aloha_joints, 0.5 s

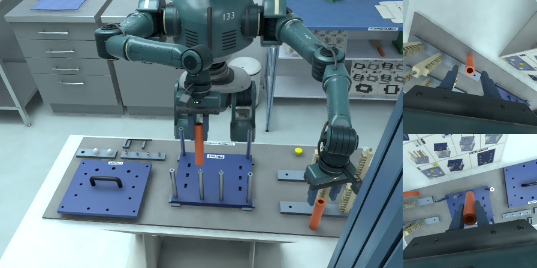R joints 103 10 -90 75 -92 89 -115, 547 1 271, 26 0 -97, 0 -100 0, 23. L joints 90 27 -98 35 -84 86 -153, 634 333 145, 0 0 -100, 33 -94 0, 52. Torso joints 446. Base. Camera 1233 100 901, -74 -10 -67, -10 99 -4
[1.579, 0.472, -1.702, 0.605, -1.458, 1.505, -2.674, 0.47, 1.792, 0.174, -1.566, 1.307, -1.609, 1.557, -2.006, 0.21, 0.446, 0.000, 0.000, 0.000]

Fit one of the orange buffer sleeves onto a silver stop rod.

[1.579, 0.473, -1.702, 0.607, -1.458, 1.505, -2.673, 0.47, 1.761, 0.184, -1.584, 1.337, -1.633, 1.527, -1.985, 0.00, 0.446, 0.000, 0.000, 0.000]
